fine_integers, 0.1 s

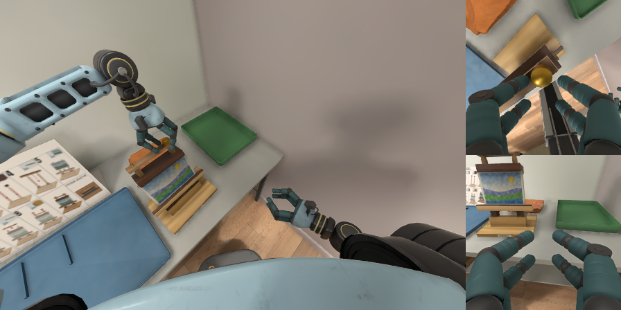R 297 -185 166, 71 67 -21, 68 -73 0, 22, tips 19 -19 131, 19 19 131, -19 19 131, -19 -19 131. L 473 147 323, -14 -13 -98, -1 -99 13, 35, tips 19 25 131, 19 -26 131, -19 -25 131, -19 25 131. Base. Camera 124 -12 697, 58 -10 -81, -17 -99 0
29664,-18475,16583,-19928,-7835,-16017,2187,1857,-1885,13058,1857,1922,13087,-1857,1930,13113,-1857,-1915,13081,47251,14687,32279,30053,-288,-2146,3480,1884,2548,13133,1857,-2552,13079,-1857,-2491,13116,-1857,2516,13098,0,0,0

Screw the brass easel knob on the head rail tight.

29678,-18471,16592,-19936,-7851,-16022,2212,1857,-1902,13063,1857,1906,13160,-1857,1937,13135,-1857,-1860,13085,47379,14826,32324,30048,-332,-2144,3418,1892,2541,13139,1857,-2568,13073,-1857,-2484,13109,-1857,2443,13089,3,-7,0
